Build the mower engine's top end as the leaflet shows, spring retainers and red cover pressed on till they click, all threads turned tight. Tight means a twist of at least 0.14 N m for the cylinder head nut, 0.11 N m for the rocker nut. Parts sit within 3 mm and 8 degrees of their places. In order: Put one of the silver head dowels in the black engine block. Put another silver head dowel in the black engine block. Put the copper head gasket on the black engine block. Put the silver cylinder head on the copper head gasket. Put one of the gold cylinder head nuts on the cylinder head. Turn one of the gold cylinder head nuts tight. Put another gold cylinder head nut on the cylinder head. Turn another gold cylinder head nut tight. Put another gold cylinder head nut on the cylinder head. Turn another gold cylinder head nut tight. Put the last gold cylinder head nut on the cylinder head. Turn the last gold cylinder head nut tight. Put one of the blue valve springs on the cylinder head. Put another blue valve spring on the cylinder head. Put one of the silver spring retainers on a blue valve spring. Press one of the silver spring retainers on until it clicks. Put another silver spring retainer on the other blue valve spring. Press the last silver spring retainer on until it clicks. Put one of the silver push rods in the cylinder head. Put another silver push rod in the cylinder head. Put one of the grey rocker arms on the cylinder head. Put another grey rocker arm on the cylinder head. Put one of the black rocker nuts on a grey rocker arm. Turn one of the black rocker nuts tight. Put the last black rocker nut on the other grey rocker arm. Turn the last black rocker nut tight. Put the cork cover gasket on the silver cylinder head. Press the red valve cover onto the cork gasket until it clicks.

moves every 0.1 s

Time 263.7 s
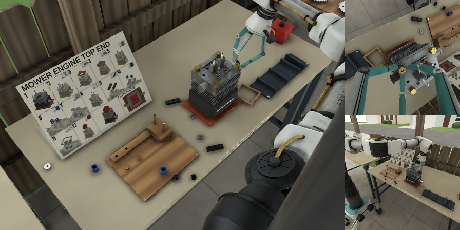C552 R557708467471596493405473514029t500480699i518510700m482511700e604631382

R500498498522427504500
R500499498522427504500
R500498498522427505500
R500499498522428505500
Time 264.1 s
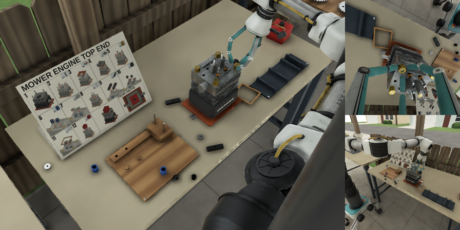C552 R557708467472596493426474438029t500480699i518510700m482511700e604631382

R500501498522428505500
R500504498521431504500t500502500i497498500m503498500
R499504498515448501500t500504500i496497500m504497500e496507505
R499502498510469497500t500504500i496497500m504497500e496507504
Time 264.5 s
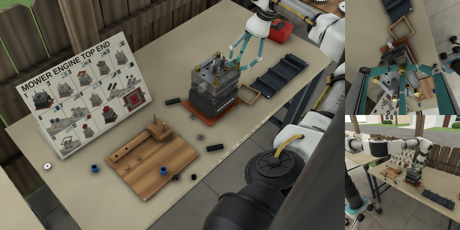C552 R557710467473596494483489402022t500482699i515508700m485508700e604631382

R498499499t500504500i495497500m505497500
Rt500504500i496498500m505498500
Rt500504500i499500500
Rt500502499i495497498m505498498
Rt500506497i489494495m510494495
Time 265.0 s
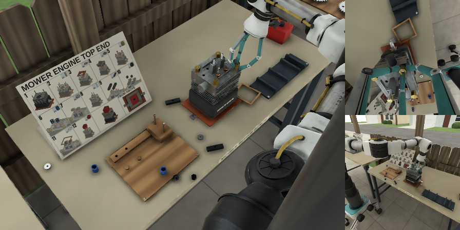C552 R557710467476597495490492401016t500487699i513508700m488507700e604632382

R500499498t500506497i487492495m511493495
R500499498499504499500
R500498498494523498500m511494496
R500498498489544497500
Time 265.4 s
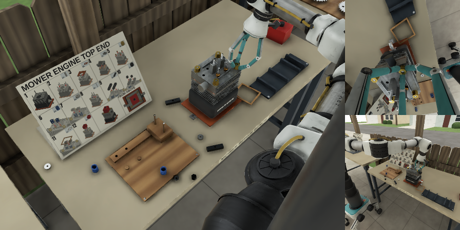C552 R557710467476597495479489403014t500487698i513506699m488507699e604632382

R500498498485562497500i488494496
R500498498483570497500t500506498i487495495
R500498498482574497500i486495495m511493495
R500499498481575496500t500507498m511492495
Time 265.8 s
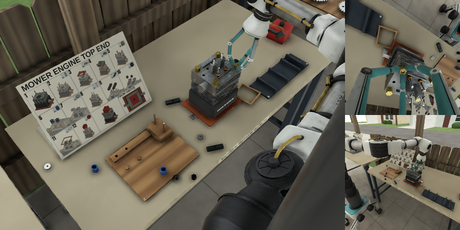C552 R557710467476597495420477444014t500487698i513506700m489507699e604632382

R500499498481575496500
R500499498481575496500i485495494
R500498498481575496500
R500498498481575496500
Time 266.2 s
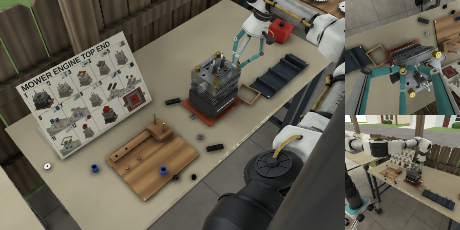C552 R557710467476597495405478524014t500487698i513506700m490507699e604631382

R499499498481575496500
R499499498481575496500
R499499498482576497500t500508498i484495494m509492497
R499499498482576497500
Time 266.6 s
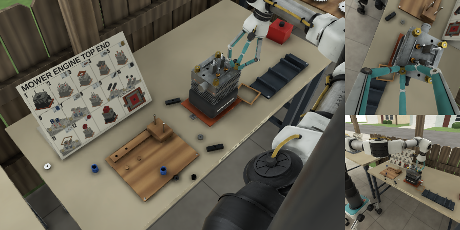C552 R557710467476597495452493587014t500486699i512506699m490506698e604631383

R499498498482575496500t500507498i487496495m506494498
R499498498481575496500m507494498
R499499498481575496500i488496496
R500499498481576497500i489496496
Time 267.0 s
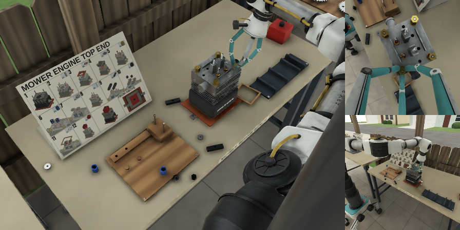C552 R557710467477597494530513595014t500486699i511507699m488506699e604631383

R500499498482576497500
R500499498482575497500t500509497i489494496m511493496
R500499498481575496500t500508498i491495497m509494497
R499499498481575496500
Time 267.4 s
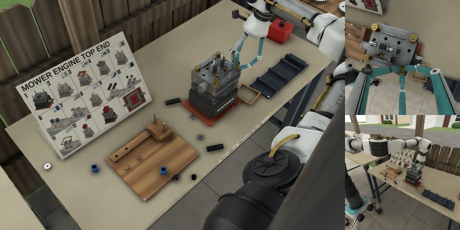C552 R557710467476597495588524540014t500486699i511506699m488506699e604630382

R499499498481575496500t500508497
R499499498481575496500
R499499498482575496500t500509497i489495497m511492496
R500499498482572496500t500507498i491495497m509493497
